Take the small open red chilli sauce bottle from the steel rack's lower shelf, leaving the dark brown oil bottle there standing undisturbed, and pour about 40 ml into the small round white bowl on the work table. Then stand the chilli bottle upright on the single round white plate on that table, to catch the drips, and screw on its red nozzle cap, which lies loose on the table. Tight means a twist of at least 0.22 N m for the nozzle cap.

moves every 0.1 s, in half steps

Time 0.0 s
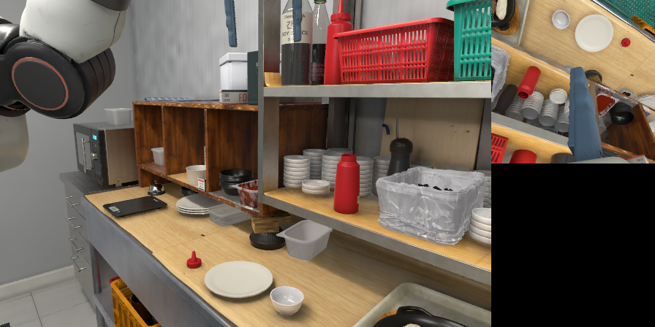C511 R495482399510599501401510508096e476443347

R487524540489502506500
R482518547
R485530550491504512500
R483540562491506512500
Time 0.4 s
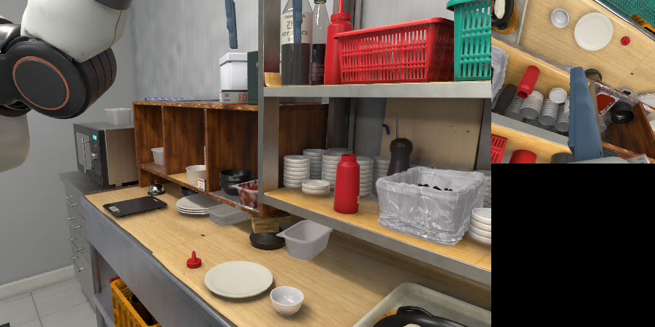C511 R494482402505600504401505511096e476442348

R477548577495508513500
R474558593497514514500
R473570605499518516500
R472578613498522518500
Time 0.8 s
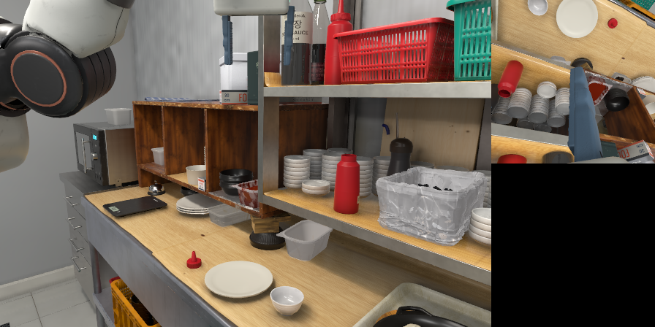C511 R491489415498599514402495519096e477441354

R468588618500526520500
R464598621499532522500
R448610616495534532500
R429616611493532541500
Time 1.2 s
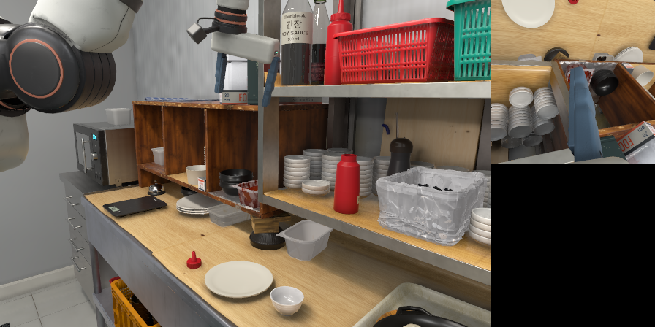C511 R484503437482593531411471535096e478441366

R421616618498532547500
R405602625509540563500
R414566631523548564500
R402586614523552573500e593580459
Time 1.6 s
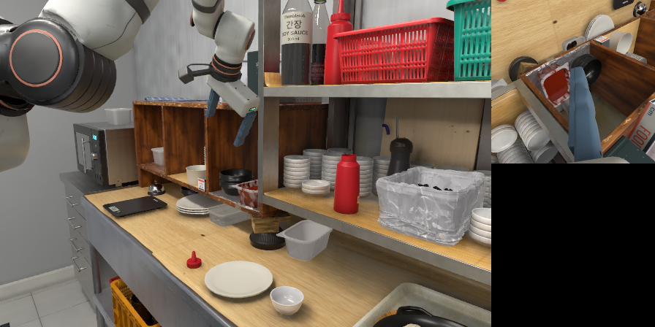C511 R475519457468575558444436552096e481444379

R376628571499552598500e621626459
R480598622504570585500
R534574646507570555500
R509552637512544531500
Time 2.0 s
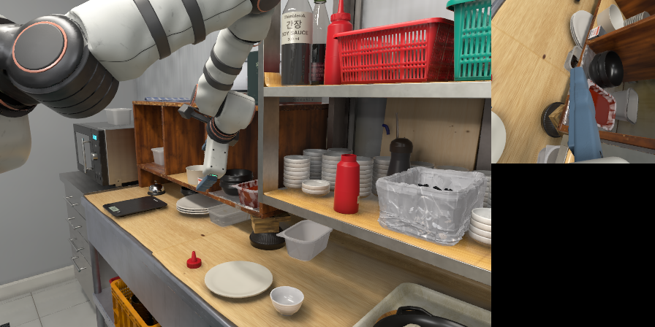C511 R473538464464549579510418556096e498465383

R462530619511528545500
R457526587500536578500
R487546550486552593500
R505550526489548578500
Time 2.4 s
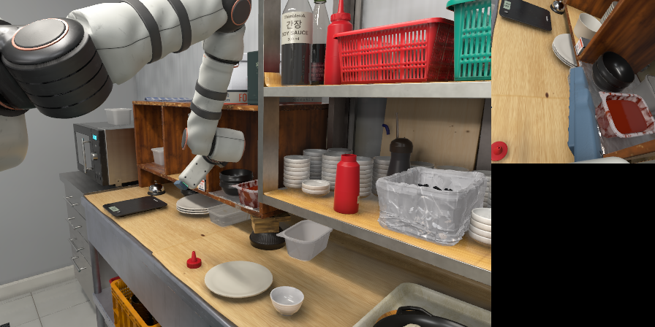C511 R471542472469523592567437539096e489469403

R511552506496538558500
R515552495498534549500
R517550487500534545500
R514548485504532540500
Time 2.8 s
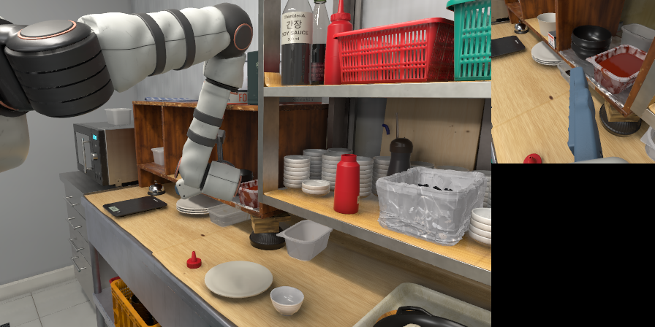C511 R484550461496510599595471506096e488479409

R512546484501528531500
R507544485499524524500
R501542488500518518500
R495542493501514515500
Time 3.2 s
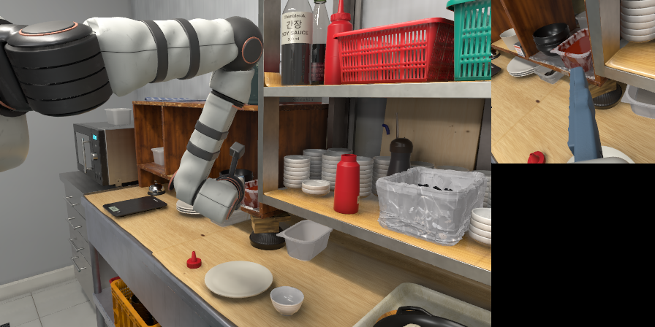C511 R495553449520507598598492480096e493484405

R491538502504510511500
R486532515505504507500
R478532526502500502500
hold
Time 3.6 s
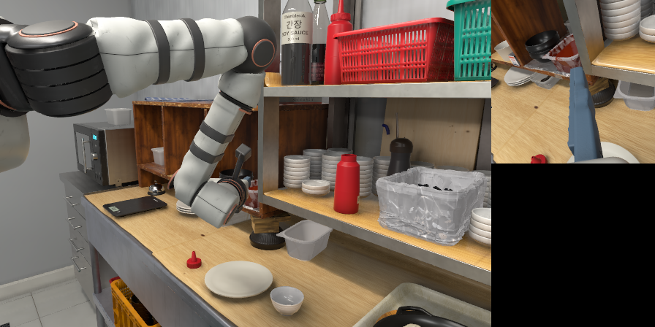C511 R498552445525505597597499475096e497485399

R472542535
hold
hold
hold
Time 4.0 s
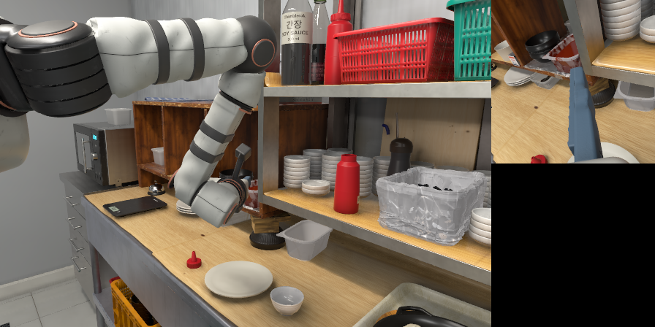C511 R498552445525505597597499475096e498485399

hold
hold
hold
hold
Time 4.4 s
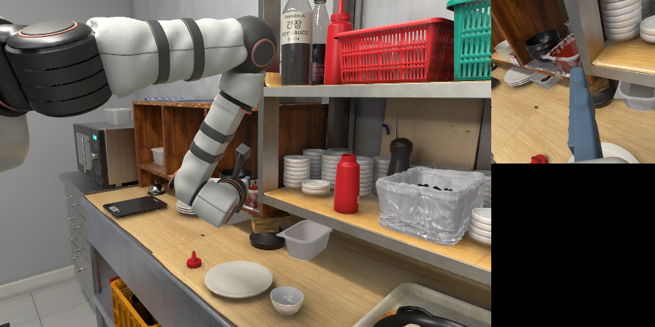C511 R498552445525505597597499475096e498485399

hold
R472542533
hold
hold
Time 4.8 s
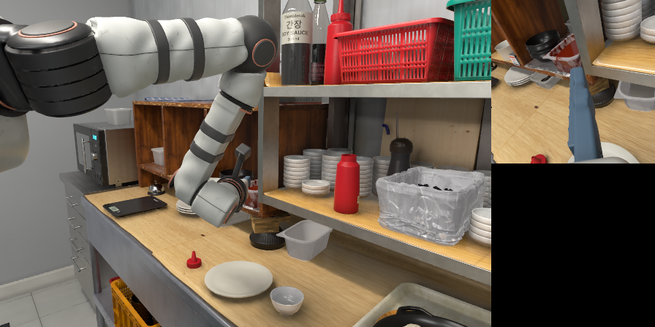C511 R498552445525505597597499475096e498485398

hold
hold
hold
hold
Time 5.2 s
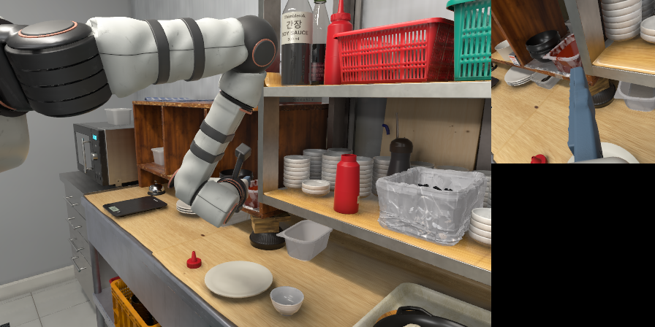C511 R498552445525505597597499475096e498485398

hold
hold
R475542531500500500500
R487536530503506497500
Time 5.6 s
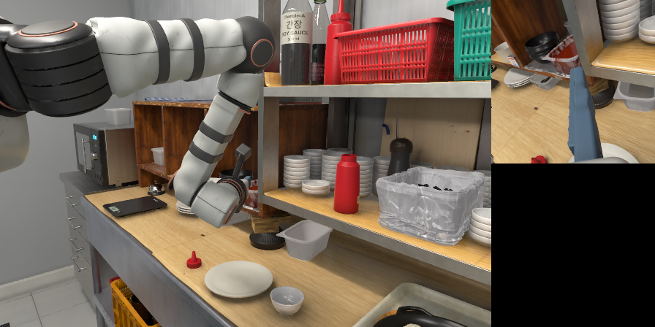C511 R499552445527504596596499473096e497485400

R514522528506518491500
R551508511509538488500
R583502483509558479500e531516451
R586452488520562474500e568516365
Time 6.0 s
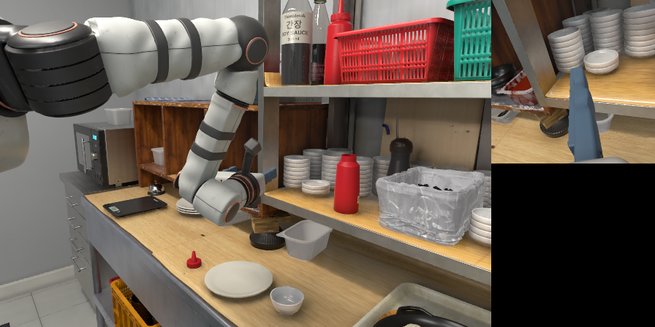C511 R516543439556492583582491444096e495485403

R588406501532564466500e592540284
R580414499535570471500e560596290
R558450504532568484500e509630365
R529476529523556497500e482612449
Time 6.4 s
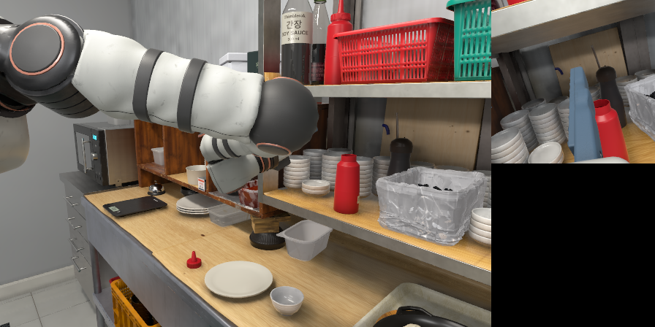C511 R536515430582461541545501411096e505508360

R496564536488544510500
R479668512463542537500
R464708496472532555500
R449702489489520559500
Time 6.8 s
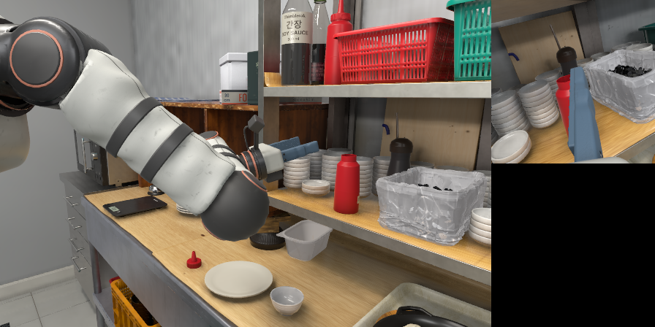C511 R535532427596480520520497402096e492536359

R442690483496514556500
R443664480498512549500
hold
R485552503501506515484
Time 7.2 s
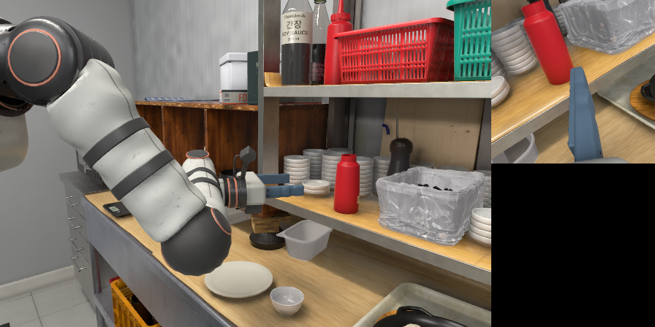C511 R528551423599501515515500401096e481547357

R499538512500504510500
R511538515498504510500
R525542518
R533548519496502511500
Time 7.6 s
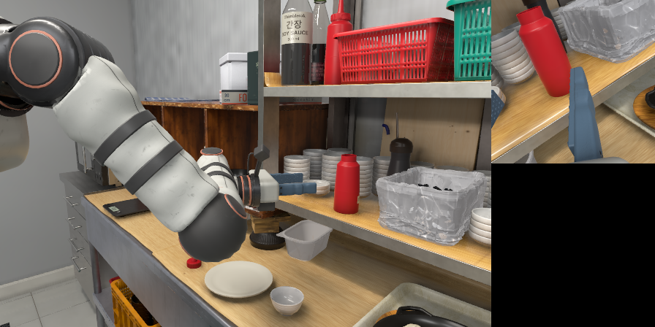C511 R537550425599500515515500401080e486543359

R537550518
R529550517
R515550516
R499552514
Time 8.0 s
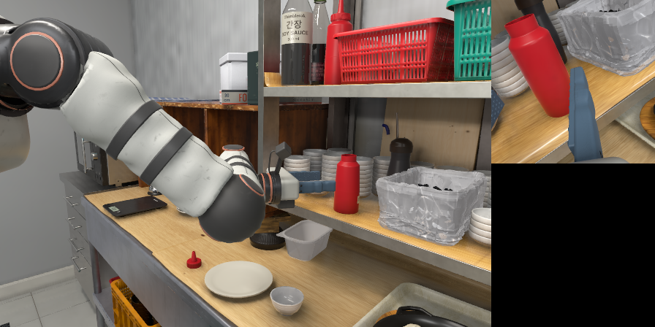C511 R546550426599501515515501401080e491538361

R487552512492502509500
hold
hold
R483552511
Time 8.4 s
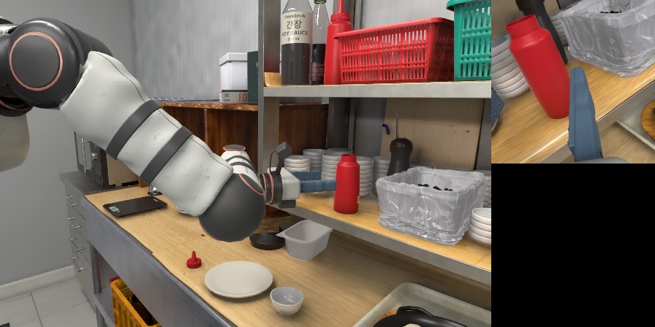C511 R546550427599500516516501401080e491538361

R489552512
R499552514
R512550519
R529544525496502509500
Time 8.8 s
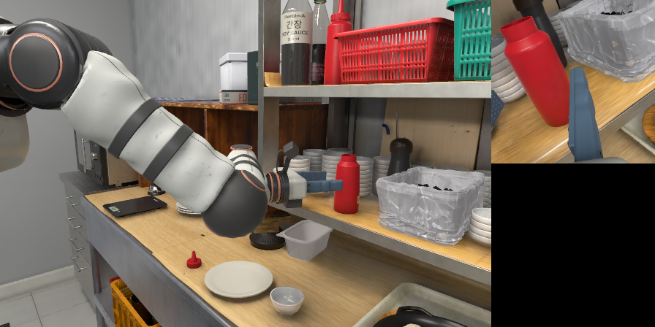C511 R551550428599501516516500401080e492537362

R539540529498502508500
R540538533498502508500
R536534534500502508500
R530532533503502507500
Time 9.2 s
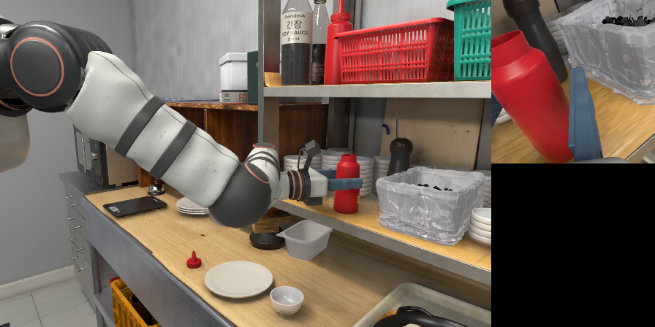C511 R562549430599501515515500401080e493535367

R522530531
R513528527
R505528526
R499528522
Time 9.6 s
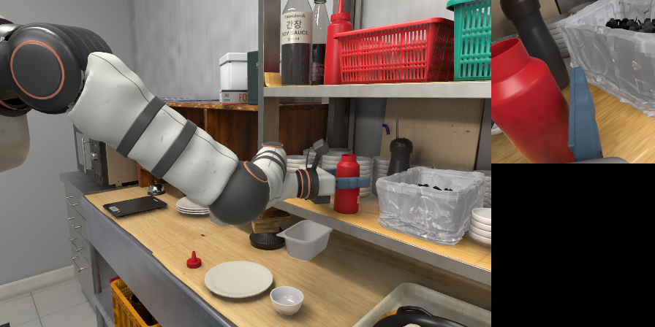C511 R566549432599501515515500401080e493535370

hold
hold
hold
hold
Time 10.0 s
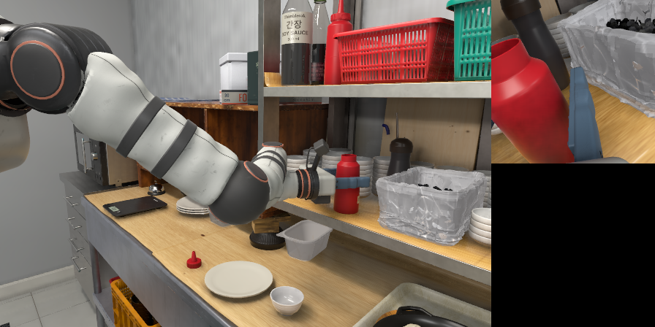C511 R566549432599501515515500401080e493535370

R494530519505502505500
R493532521
hold
hold
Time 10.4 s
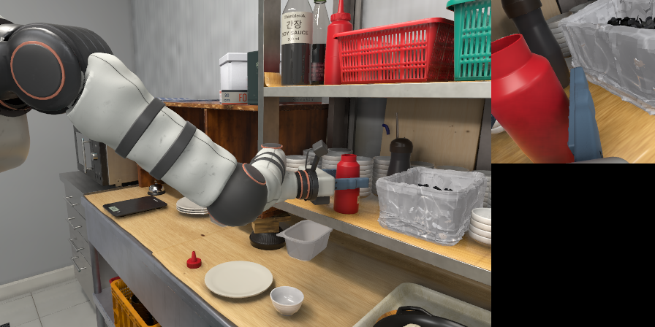C511 R565550432599500515515500401080e492536370

R496528518503502507468
hold
R496528518505502505500
hold
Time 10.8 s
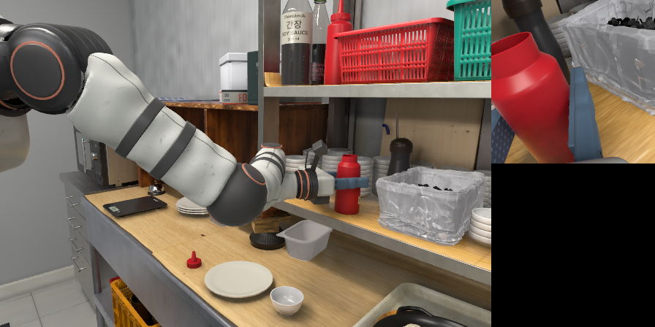C511 R565549433599500515515500401051e492536370

hold
hold
hold
hold
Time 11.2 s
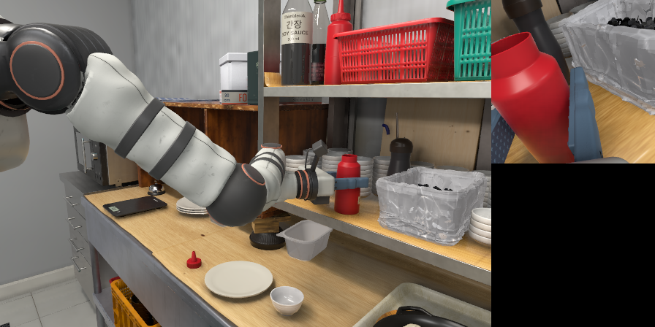C511 R565549433599500515515501401051e492536370

hold
hold
R494524517503502507500
R484518517
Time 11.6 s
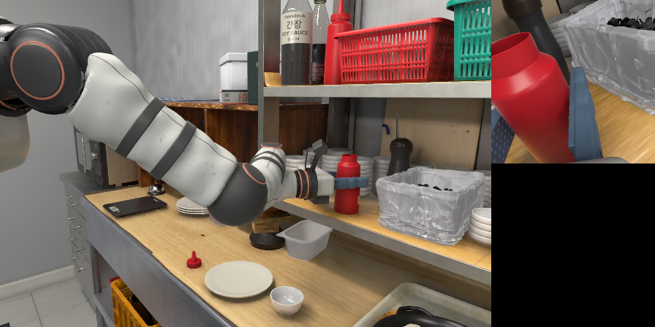C511 R565549433599501515515500401051e493536370

R460518514500500508500
R433526508496502507500
R406540500494502509500
R389554494492504510500
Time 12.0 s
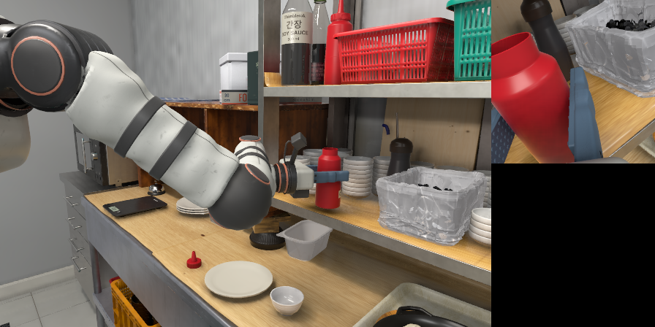C511 R551545431599501516516501401051e493535366

R383560491
R386564486490502510500
R404574473481500510500
R425586457472498508500
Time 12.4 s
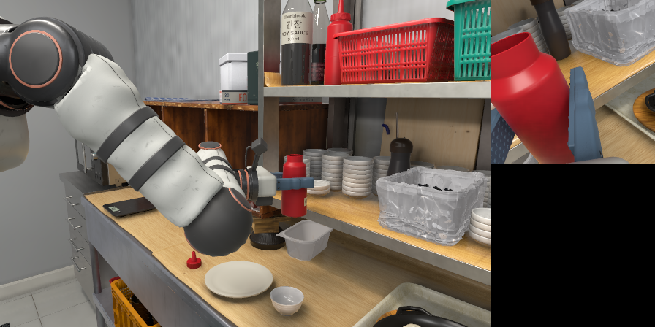C511 R532549425598501518518494402051e487541359

R447590443462494504500
R460590438457490499500
R466586438456490497500
R468576440457488493500
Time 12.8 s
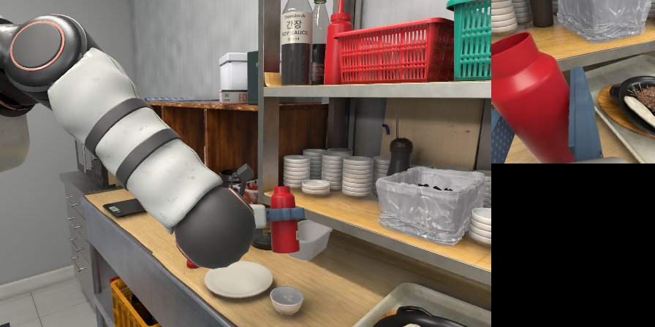C511 R526562410596504527527468409051e487537345

R468576440459488493500
R466578438460488495500
R466574438460488494500
R470572438460490494500
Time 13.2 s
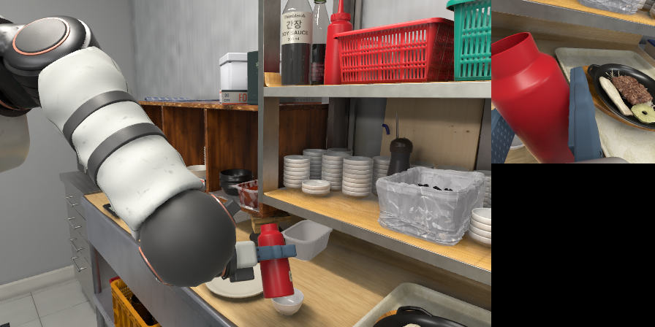C511 R519575395593510535535445424051e482534332

R480566451459492493500
R492558470455492492500
R511546496453496490500
R525536518452500487500
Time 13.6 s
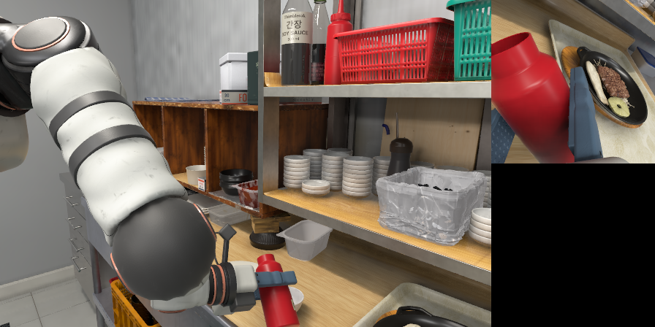C511 R520585390592516536534421449051e478534327

R529530529450502487500
R526526530450502487500
R522524529452500487500
R520524529454500488500
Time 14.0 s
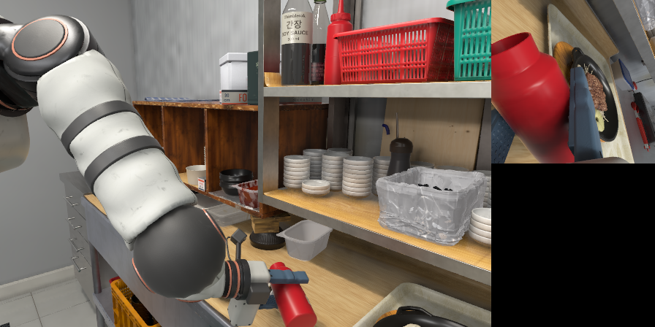C511 R526588396594519529526405480051e480538334

R518522529457500489500
R517520526461500490500
R514516519469502491500
R509514514481502494500
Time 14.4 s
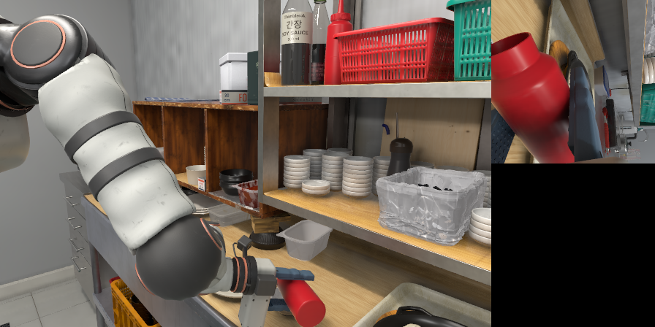C511 R530590401595520524520402505051e478543340

R503512507491500496500
hold
hold
R502508502
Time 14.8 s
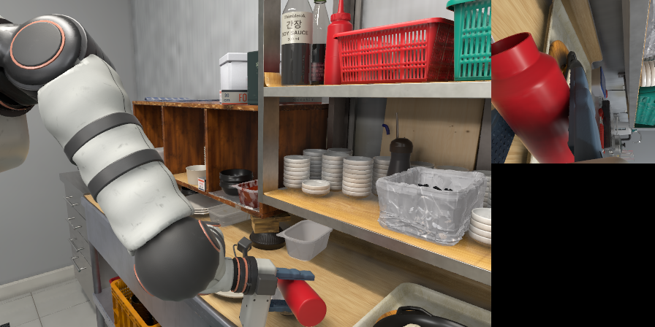C511 R530591401595520524519402508051e478544341

hold
hold
hold
hold
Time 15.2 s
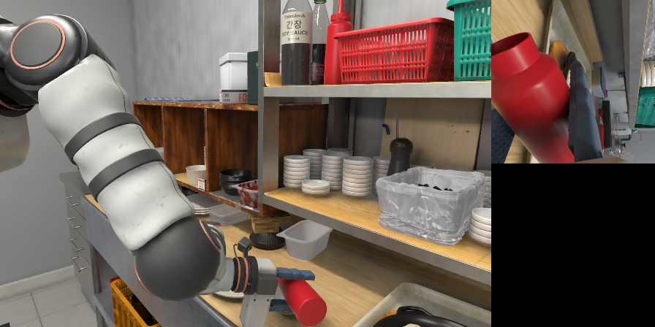C511 R530591402595520524519402508051e478544341

hold
hold
hold
hold
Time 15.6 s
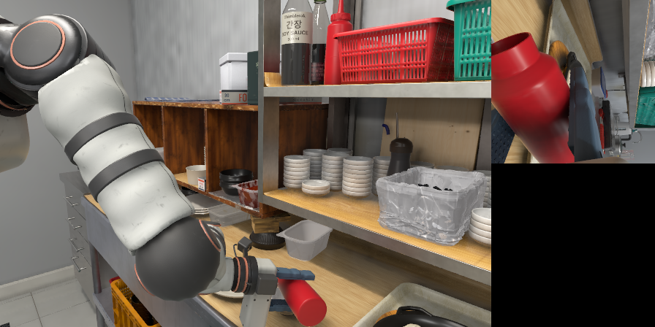C511 R530591402595520524519402508051e478544341

hold
R499504506489502496500
R498500510479502493500
R498502508
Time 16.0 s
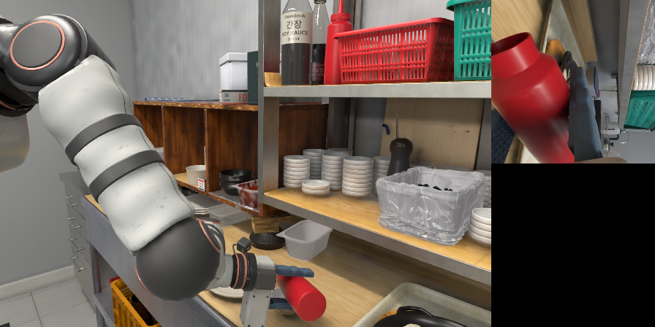C511 R530590402595520522517403517051e478544342

R501506504497502497500
R502508502
hold
hold
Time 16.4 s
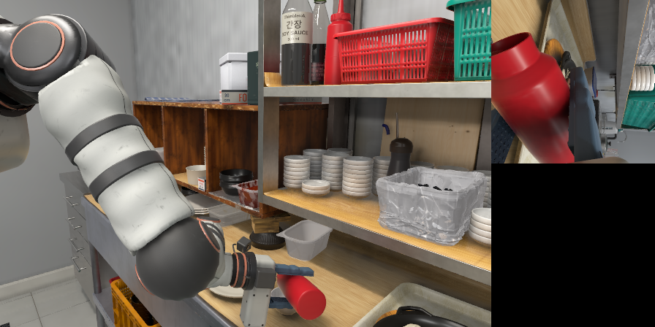C511 R530589403595520522516403517052e478544342

hold
hold
R500508500
hold
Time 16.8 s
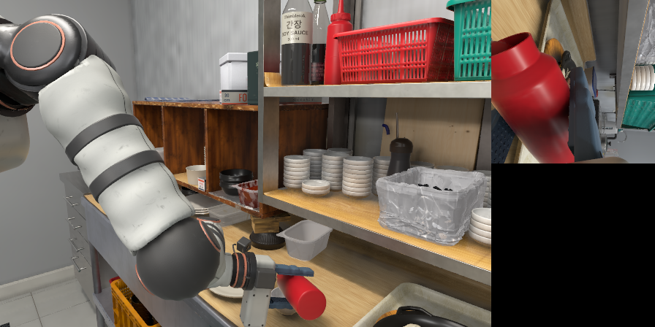C511 R530589402595520522517403517052e478544342

hold
hold
hold
hold
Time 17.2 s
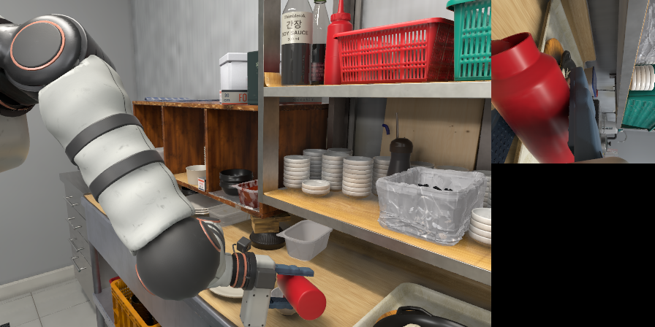C511 R530589402595520522516403517051e478544342

hold
hold
hold
hold
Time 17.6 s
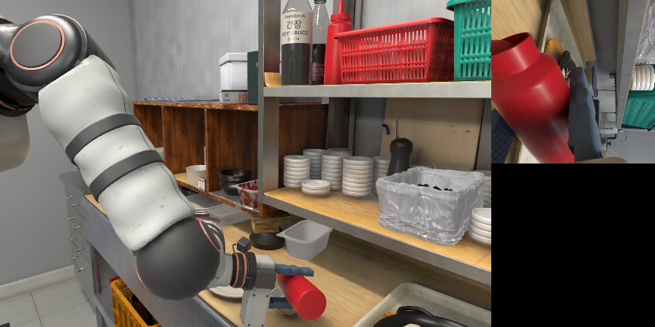C511 R530589402595520522516403517051e478544342

hold
hold
hold
R499506504493502496500
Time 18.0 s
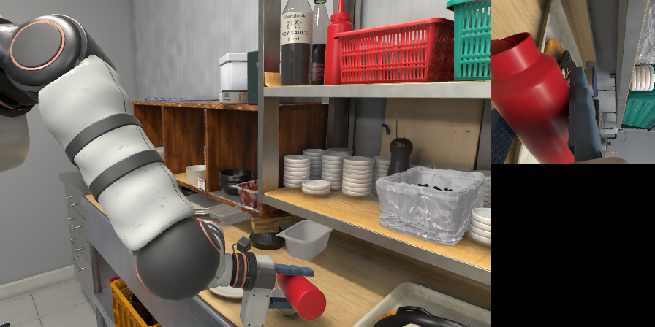C511 R530589402596520522516403518051e478544342

R498504508489502496500
R501504506493502496500
hold
hold
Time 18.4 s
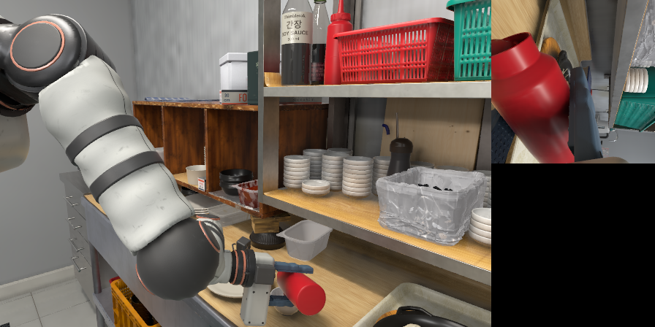C511 R530588403596520521515404522051e478545342

hold
R500510502
hold
hold
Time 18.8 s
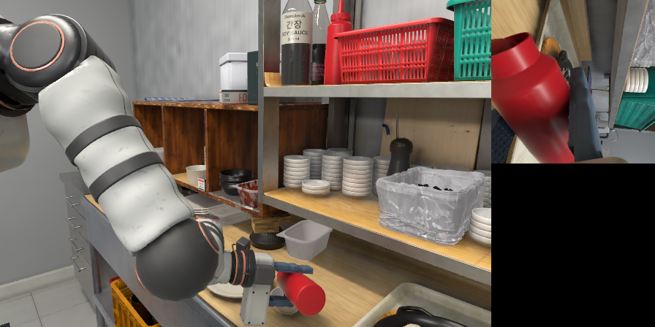C511 R530588403596520521515404522051e477545342

hold
hold
hold
hold
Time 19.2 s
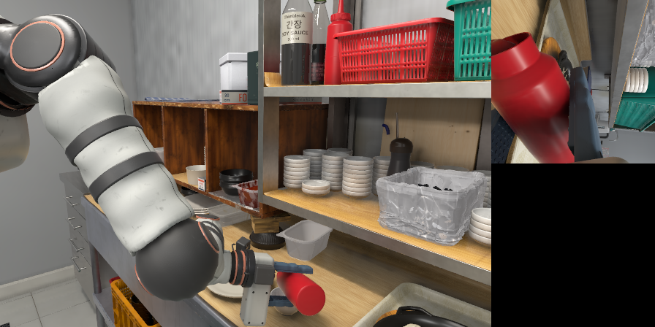C511 R530588403596520521515404522051e477545342

hold
hold
R502508502496500499500
hold
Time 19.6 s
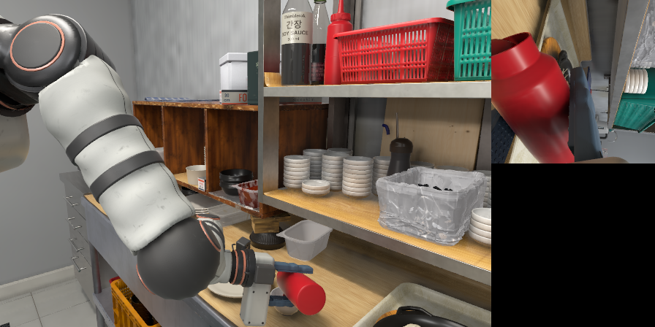C511 R530588403596520521515404524051e478545342

R499508504498502498500
hold
R502508502
hold
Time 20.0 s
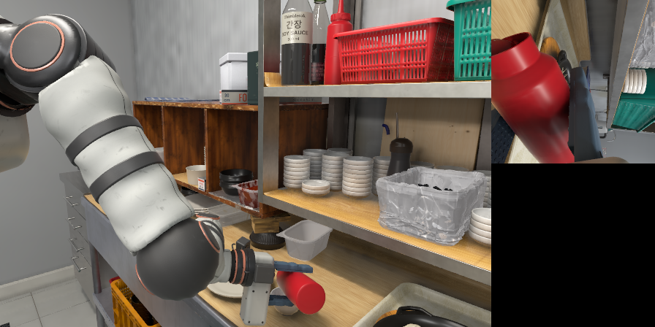C511 R530588403596520520515404524051e478545343

hold
hold
hold
hold
